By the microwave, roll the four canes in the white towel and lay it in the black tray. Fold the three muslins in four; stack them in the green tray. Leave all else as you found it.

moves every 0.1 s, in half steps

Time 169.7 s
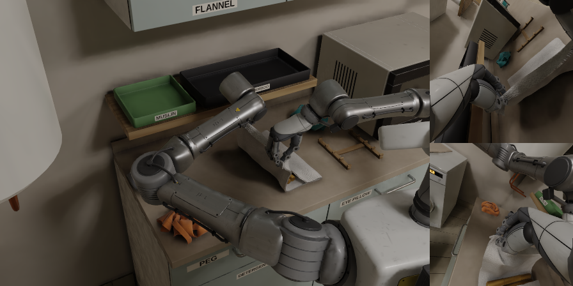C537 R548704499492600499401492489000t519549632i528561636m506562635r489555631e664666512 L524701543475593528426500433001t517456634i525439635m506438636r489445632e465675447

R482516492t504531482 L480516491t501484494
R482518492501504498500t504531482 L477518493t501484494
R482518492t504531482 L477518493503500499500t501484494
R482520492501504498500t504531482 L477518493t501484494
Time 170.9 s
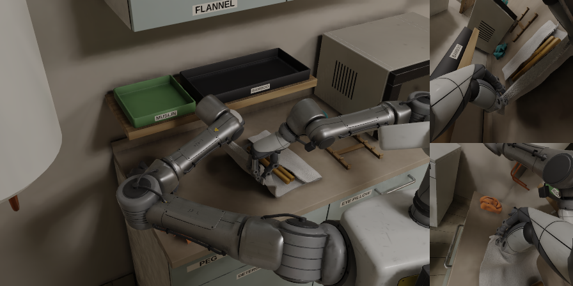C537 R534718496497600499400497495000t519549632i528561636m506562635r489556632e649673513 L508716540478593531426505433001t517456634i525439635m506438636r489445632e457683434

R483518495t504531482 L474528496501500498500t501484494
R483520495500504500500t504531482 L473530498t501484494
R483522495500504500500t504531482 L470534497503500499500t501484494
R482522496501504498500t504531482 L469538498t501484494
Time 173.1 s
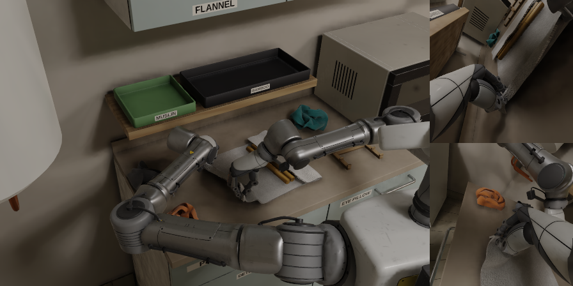C537 R521734496500600499400500501000t519549632i528561636m506562635r488563634e634683510 L489740539483593532426509434000t518454633i528440635m508437637r489446631e454692424

R486528491t504531482 Lt504465480
R485530493t504531482 Lt504465480
R490528493t504531482 Lt504465480i493522490
R494520494t504531482 Lt504465480
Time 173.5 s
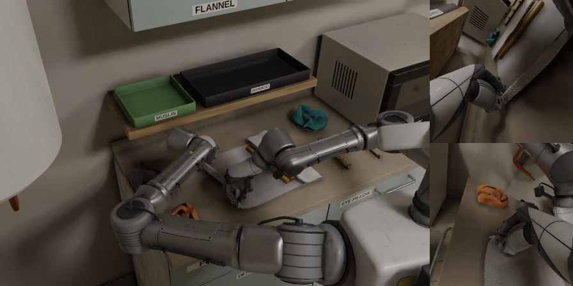C537 R517741495500600499400500501000t519549632i528561636m506562635r488559633e630687508 L489740540482593532426509434000t518454633i527440635m508437637r489447631e454692424

R497510495t503527486i493480491m500488495r501493497 Lt504465480
Rt501512494i495489495m500493497r501498498 Lt504465481i496524489
Rt499495501i498498499m500498499r501503499 Lt504465481
R503500497t498492502i502498499m500499500 Lt504465481
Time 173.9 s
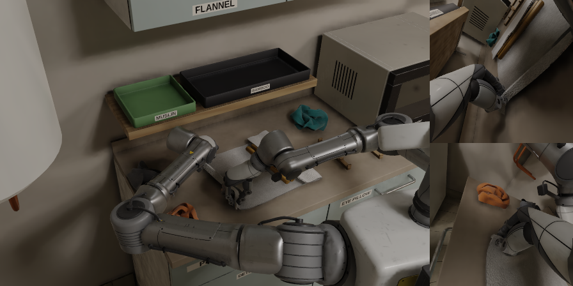C537 R517742495500600500400500502000t518548632i524563636m506561635r489560632e630688508 L489740540482593532426508434000t518454633i524439636m508438637r489447631e454692424

Rt498488502i501501499m500503500r500505499 Lt504465480
Rt498488502i501503499m501505500r500506499 Lt504465480m497516492
R503498499t498491501m501506500 Lt503472486i497520491m498513494
Rt500498500i500502500m500502500r500501500 Lt502479491i498515494m498511495
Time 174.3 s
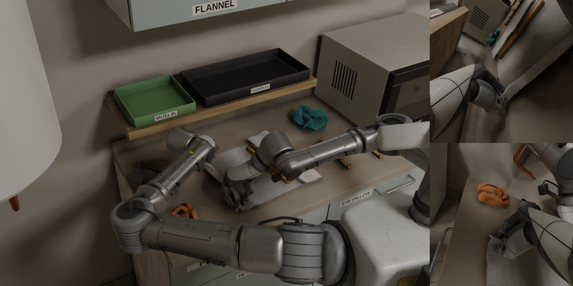C537 R517742494500600499400500502015t516534634i525565635m507566635r489566631e630688508 L489740540482593532426508434000t518454633i525439636m506438637r489447631e454692424

Rt500499500i500503501m500503500r500502501 Lt501485494i498512495m500509496
Ri500503501r500502501 Lt501484494
Rt500499500m500502500 Lt501484494
Rt500501500i500501500m500499500r499500500 Lt501484494
Rt500497500i500503500m500503500r500503500 Lt501484494
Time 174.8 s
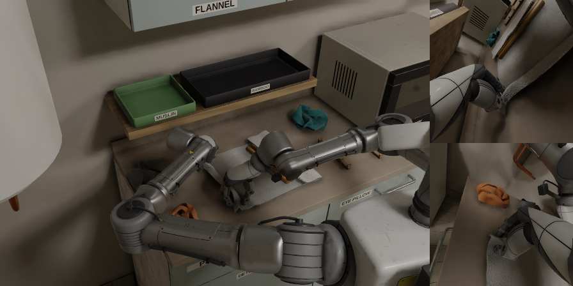C537 R517742495500600499400500502018t516534634i525568636m507568635r488568632e630688508 L489740540482593532426508434000t518455633i525438636m507438637r489447631e454692424

Rt499496500i500504500r500504500 Lt501484494
Lt501484494
Lt501484494
Lt501484494
Rt500501500i500499500r500499500 Lt501484494
R503492499t500499500i500501500m500502500r500501500 Lt501484494
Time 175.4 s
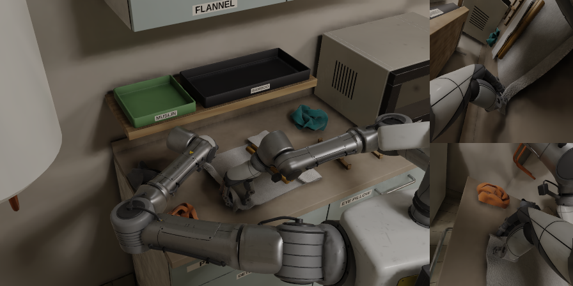C537 R517742495500600499400500502026t515530634i525572636m507571635r489572632e630688508 L489740540482593532426508434000t518454633i525438636m507438637r489447631e454692424

R504482501500502500500t500501500i500499500m499500500r500499500 Lt501484494
R507470504500504500500t500497500i500503500m500503500r500503500 Lt501484494
R509460505498506499500t500500499i499500500m500499500r500500499 Lt501484493
R512458508498508499500t499497500i500503500m500503500r500503500 Lt501484493
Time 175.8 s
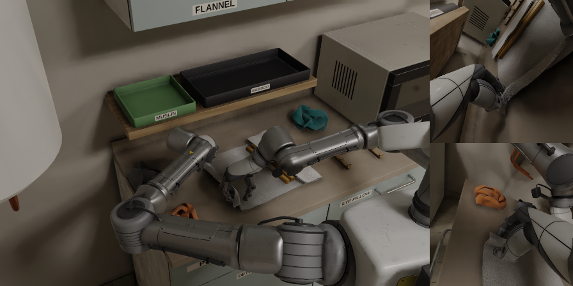C537 R517737495500600499400500504029t515528634i525573636m507573635r489574631e630685508 L489740540482593532426508434000t518454634i525438636m507438637r489447631e454692424

R513464511498508499500t500500499i500500499m500499500r500499500 Lt501484493
R515476513497510501500t499496500i500503500m500504500r500504500 Lt501484494
R518486516497512501500t500498500m500502500r500502500 Lt501484494
R524494522498514499500t499496500i500504500m500504500r500504500 Lt501484494
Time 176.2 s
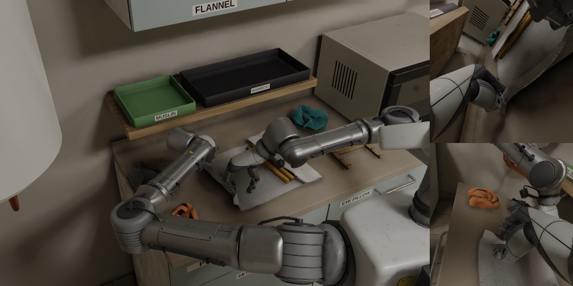C537 R520732498500600497401500512033t515526634i525575636m506575635r489576631e634683509 L489740540482593532426509434000t518455633i525438636m507438637r489447631e454692424

R531494529498516499500t500499500i500502500 Lt501484494
R539494536497518501500t499497500i500503500m500503500r500503500 Lt501484494
R545496542497520501500t500499500 Lt501484494
R549496545497522501500t499496500i500503500m500503500r500503500e546500506 Lt501484494
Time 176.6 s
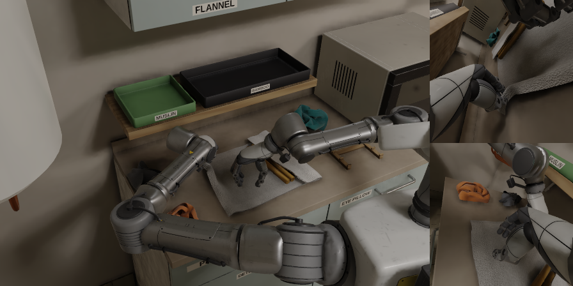C537 R526731505499600496403500523038t514524634i525578635m506578635r489579631e641684511 L489740540482593532426509434000t518455633i525438636m507438637r489447631e454692424

R553496551497526501500t500498500e544498506 Lt501484494
R556496556497528501500t499496500i500503500m500503500r500503500 Lt501484494
R559496559497528501500t500499500i500501500r500501500 Lt501484494
R562496562497528501500t499497500i500503500m500503500r500503500 Lt501484494
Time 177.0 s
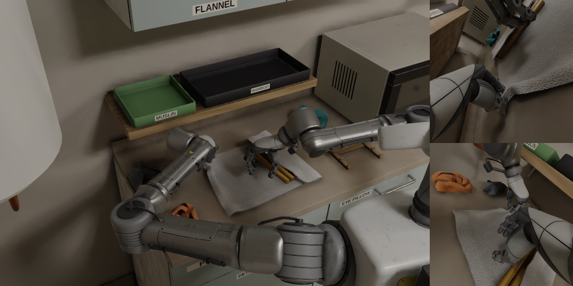C537 R538731518496600494410499543045t514520634i525581636m507582635r489582631e652684512 L489740540482593532426509434000t518454634i525438636m507438637r489447631e454692424

R565496561497528503500t500499500i500501500r500502500 Lt501484494
R563496560497528503500t499496500i500503500m500503500r500503500 Lt501484494
R563498560497528501500t500499500i500501500m500501500r500501500 Lt501484494
R563498560497528501500t499496500i500503500m500502500r500503500 Lt501484493
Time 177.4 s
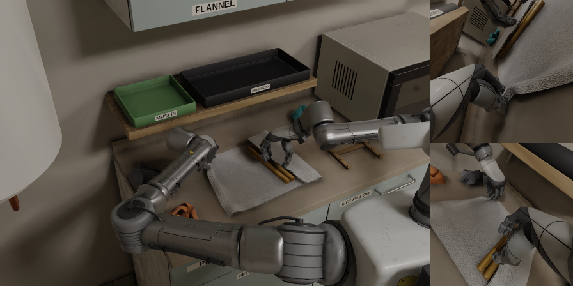C537 R551730531493599492420499560050t513518634i525584635m507585635r489584631e664685511 L489740540482593532426509434000t518454634i525438636m507438637r489447631e454692424

R561496559497528503500t500500501i500501500r500501500e544498495 Lt501484493
R558498556499528504500t499497500i500504500m500503500r500503500 Lt501484494
R554498553499526502500t500501500i500501500m500501500r500501500 Lt501484494
R549498549499524502500t499497500i500503500m500503500r500503500 Lt501484494
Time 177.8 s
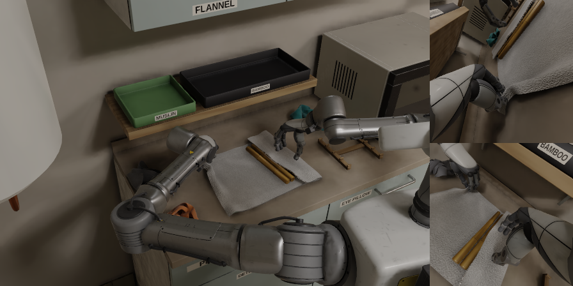C537 R561730542490599492432499573054t513516634i525586636m507587635r488587631e672686510 L489740540482593532426508434000t518455633i525438636m507438637r489447631e454692424

R548496547499522502500t500499500i500501500m500501500r500501500 Lt501484494
R542498539499520502500t499496500i500503500m500503500r500503500 Lt501484494
R536498532499518502500t500499500i500501500m500501500r500501500 Lt501484494
R527498526499514502500t499497500i500503500m500503500r500503500 Lt501484494
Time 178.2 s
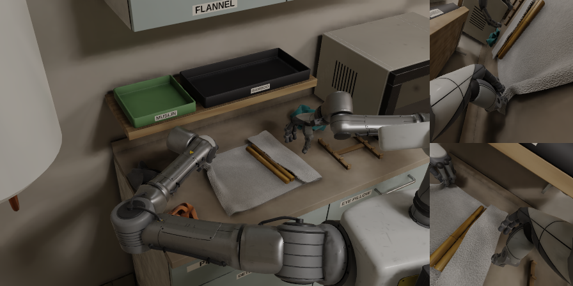C537 R570730552487599493446499584060t512513634i525589636m507589635r488589631e677686509 L489740540482593532426508434000t518454634i525438636m507438637r489447631e454692424

R519498519499510502500t499494500i500506500m500505500r500506500 Lt501484494
R513504513499508502500t499491500i500509500m500508500r500509500 Lt501484494
R510512507499508502500t498489500i500510500m500510500r500511500 Lt501484493
R507524504t498489499i500511500m500511500r500511500 Lt501484493
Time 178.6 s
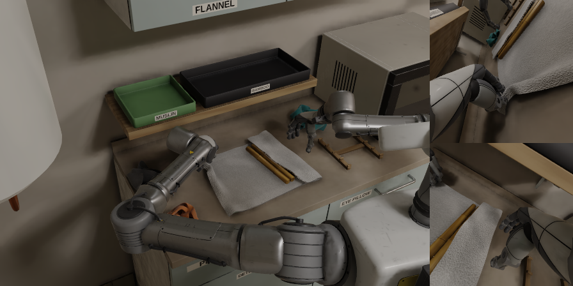C537 R573731556485599493451499587076t511505634i525597636m507597635r488598631e679688509 L489740540482593532426508434000t518454634i525438636m507438637r489447631e454692424

R506534502499504502500t498489499i500511500m500511500r500511500 Lt501484494
R506542502499504502500t498489499m500511500r500510500e497522497 Lt501484494
R506544502500504500500t499492499i500507499m500509500r500508500 Lt501484494
R504538501500504500500 Lt501484494
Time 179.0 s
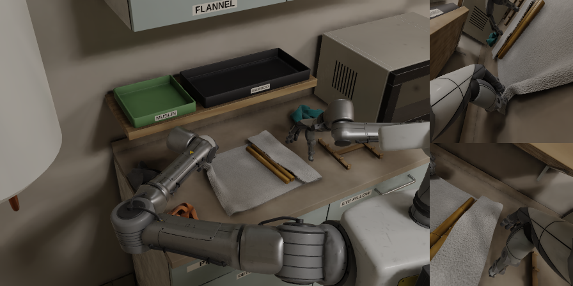C537 R574740557484599493454499589103t509491633i525609635m507611636r488611632e679692508 L489740540482593532426508434000t518454633i525438636m507438637r489447631e454692424

R503526499 Lt501484494
R503516499t500499500 Lt501484494
Lt501484494
Lt501484494
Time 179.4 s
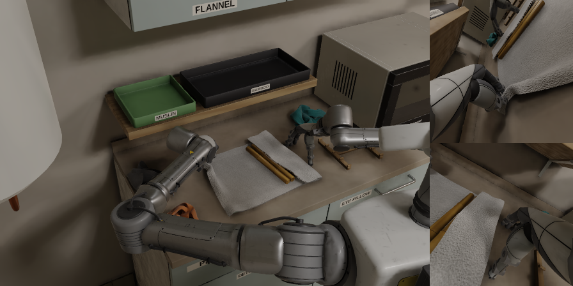C537 R574743557484598493455499589104t509490633i525612635m507613635r488613632e679695507 L489740540482593532426508434000t518454634i525438636m507438637r489447631e454692424

Lt501484494
Lt501484493
R501500498m499500500 Lt501484493
R499500497 L503498499t501484494
R496500494 Lt501484494
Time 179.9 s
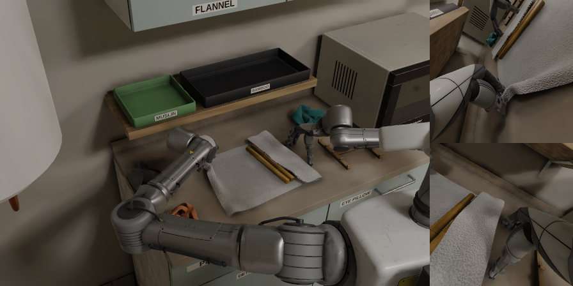C537 R573743557484598494455498589104t509490633i525612635m506613635r488613632e678695507 L489740540482593532426508434000t518455633i525438636m507438637r489447631e454692424

R492500493 Lt501484494
R488498490 Lt501484494
R485498489m501500500 Lt501484494
R485496489 Lt501484494
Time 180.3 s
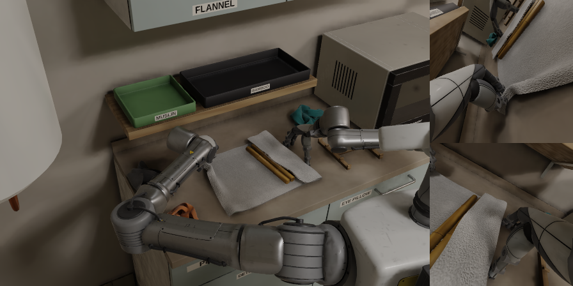C537 R571743555484598493455499589104t509490633i525612635m506613635r488613632e676695508 L489740540482593532426508434000t518454634i525438636m507438637r489447631e454692424

R487496489m501499500 Lt501484494
R488494490 Lt501484494
R490494493 Lt501484494
R488492492 Lt501484493
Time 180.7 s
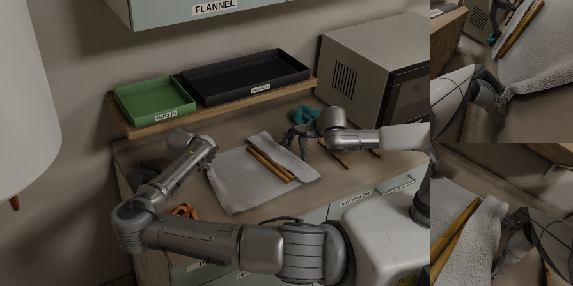C537 R568743554484598493455499589104t509490633i525612635m507613635r488613632e674695508 L489740540482593532426508434000t518454634i525438636m507438637r489447631e454692424

R488492490503500499500 Lt501484493
R488490490 Lt501484494
R488492490501500498500 Lt501484494
R488492492501502498500i500501500 Lt501484494
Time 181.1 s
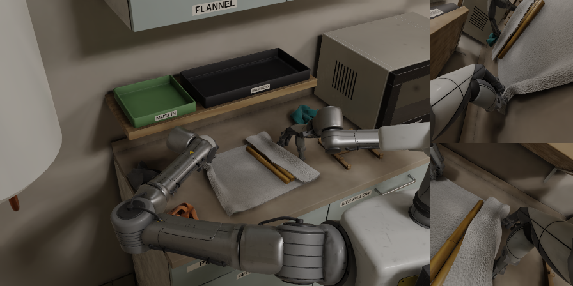C537 R565741552485599494455499589104t509490633i525612635m507613635r488613632e672695509 L489740540482593532426508434000t518454633i525438636m507438637r489447631e454692424

R490492493501502498500 Lt501484494
R494492494501500498500 Lt501484494
R497494495i500499500 Lt501484494
R499496496 Lt501484494
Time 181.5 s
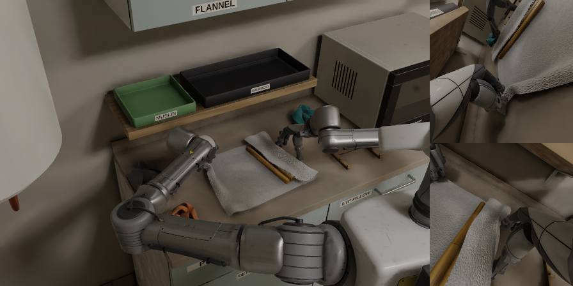C537 R563740551486599495456499590104t509490633i525612635m507612635r488613632e669694509 L489740540482593532426508434000t518454634i525438636m507438637r489447631e454692424

Lt501484494
Lt501484494
Lt501484493
Lt501484493
Lt501484494
Lt501484494
R504500499 Lt501484494
Lt501484494
Lt501484494
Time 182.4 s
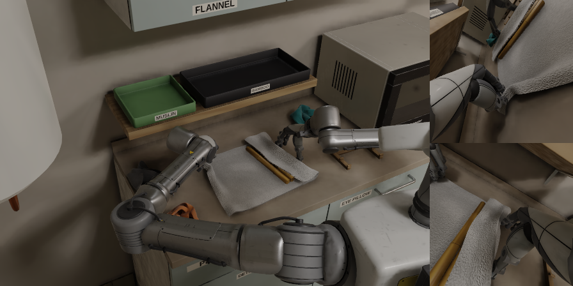C537 R564740551486599495456499590104t509490633i525612635m507612635r488613632e669694509 L489740540482593532426508434000t518454633i525438636m507438637r489447631e454692424

Lt501484494
Lt501484494
Lt501484494
R501496498501500498500 Lt501484494
R497494495 Lt501484493
R496490494 Lt501484493
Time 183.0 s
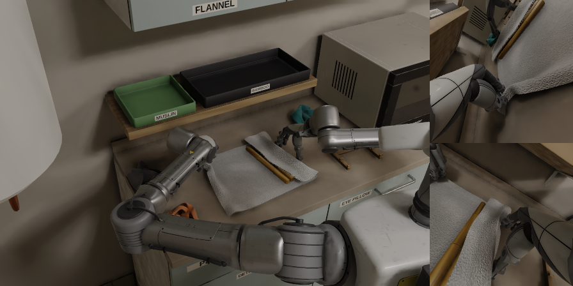C537 R563740551487599495456499590104t509490633i525612635m507612635r488613632e669694509 L489740540482593532426508434000t518454633i525438636m507438637r489447631e454692424

R494488494503500499500 Lt501484494
R492486493 Lt501484494
R490488491 Lt501484494
R488488490 Lt501484494
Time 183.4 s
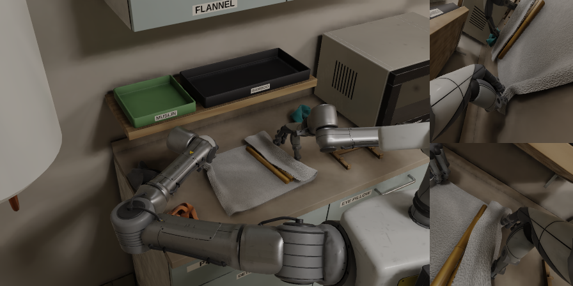C537 R561738549488599496456498590104t509490633i525612635m507612635r488613632e667693510 L489740540482593532426508434000t518454633i525438636m507438637r489447631e454692424

R488490490501502498500 Lt501484494
R488494490 Lt501484494
R488496490e482494503 Lt501484494
R487496489503500499500e482494503 Lt501484494
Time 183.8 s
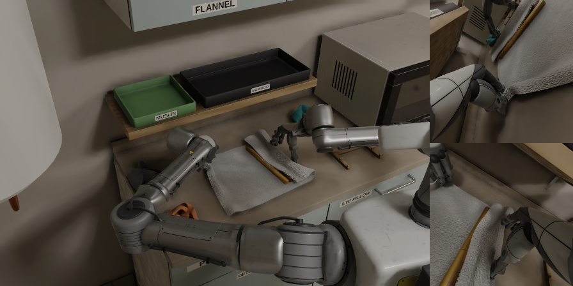C537 R558737548489599496456499590104t509490633i525612635m507612635r488613632e664692510 L489740540482593532426508434000t518454634i525438636m507438637r489447631e454692424

R485496489 Lt501484494
R483496488 Lt501484493
R485496489 Lt501484493
R487498489 Lt501484494
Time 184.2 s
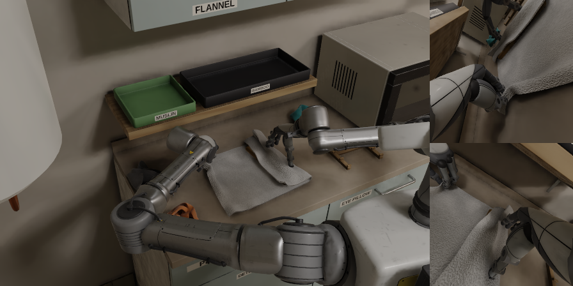C537 R555736546490599497456498590104t509490633i525612635m507613635r488613632e660692511 L489740540482593532426508434000t518455633i525438636m507438637r489447631e454692424

R488498490 Lt501484494
R492498493501500498500 Lt501484494
R496498494 Lt501484494
R499498497500500500500 Lt501484494
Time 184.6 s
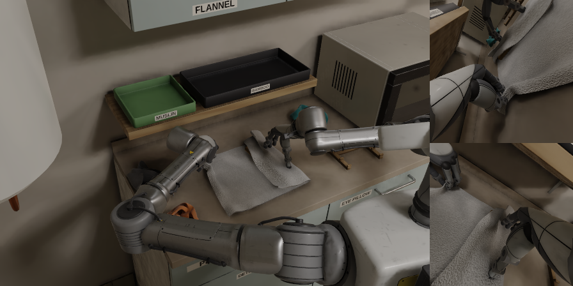C537 R553736545491600497456498590104t509490633i525612635m507612635r488613632e658692511 L489740540482593532426508434000t518454633i525438636m507438637r489447631e454692424

Lt501484494
Lt501484494
Rm500501500 Lt501484494
Lt501484494
Lt501484494
Lt501484493
R501498496500496500500m500500501 Lt501484493
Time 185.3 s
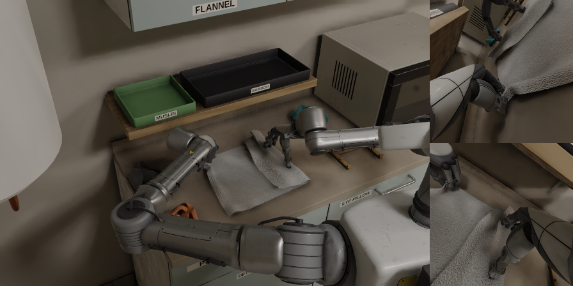C537 R552736545490599497456498590104t509490633i525612635m506613635r488613632e658692511 L489740540482593532426508434000t518454633i525438636m507438637r489447631e454692424

R497498495500490500500 Lt501484494
R494498494502484501500 Lt501484494
R492498493502480501500 Lt501484494
R492498491499478502500 Lt501484494
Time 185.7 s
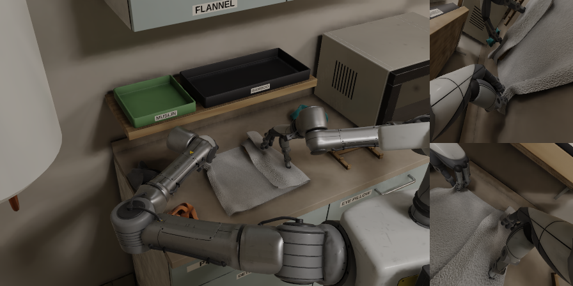C537 R551736544491600497448497585104t509490633i525612635m506613636r488613632e658691511 L489740540482593532426508434000t518454633i525438636m507438637r489447631e454692424

R492496491499480502500 Lt501484494
R492490491500482500500m500500499 Lt501484494
R492480487501482498500 Lt501484494
R490470484501484498500 Lt501484494
